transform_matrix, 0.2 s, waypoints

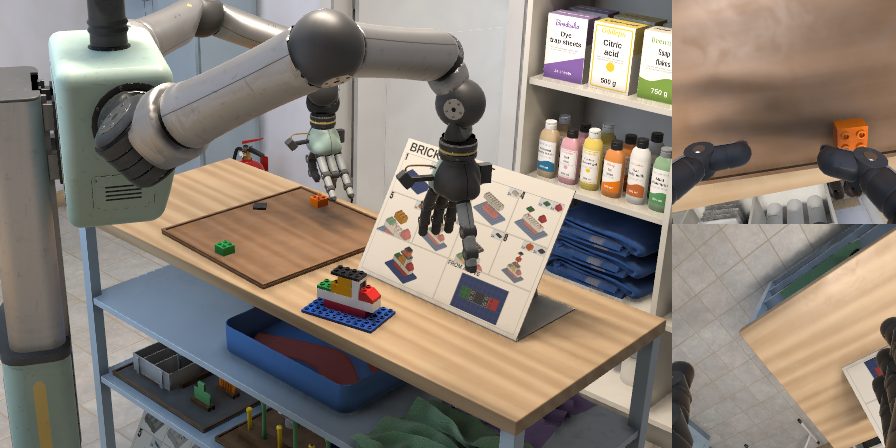R 550 -301 1143, 0 0 -100, 0 100 0, 126, tips 0 -75 145, 23 74 147, 0 74 147, -23 74 147. L 552 486 949, -1 0 -100, -18 98 0, 41, tips 0 31 129, 23 -103 129, 0 -28 130, -23 -101 131. Base. Camera -65 -1720 1835, 26 88 -39, 96 -28 1
right matrix: -1.000 0.000 -0.002 0.550 0.000 1.000 -0.001 -0.301 0.002 -0.001 -1.000 1.143; gripper: 0.126; thumb: 0.000 -0.075 0.145; index: 0.023 0.074 0.147; middle: 0.000 0.074 0.147; ring: -0.023 0.074 0.147
left matrix: -0.984 -0.180 -0.006 0.552 -0.180 0.984 0.002 0.486 0.005 0.003 -1.000 0.949; gripper: 0.041; thumb: 0.000 0.031 0.129; index: 0.023 -0.103 0.129; middle: 0.000 -0.028 0.130; ring: -0.023 -0.101 0.131
base: 0.000 0.000 0.000

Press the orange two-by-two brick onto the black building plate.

right matrix: -1.000 0.000 -0.001 0.550 0.000 1.000 0.000 -0.301 0.001 0.000 -1.000 1.143
left matrix: -0.957 -0.288 0.003 0.560 -0.288 0.957 0.005 0.535 -0.004 0.004 -1.000 0.942; middle: 0.000 -0.029 0.130; ring: -0.023 -0.103 0.129
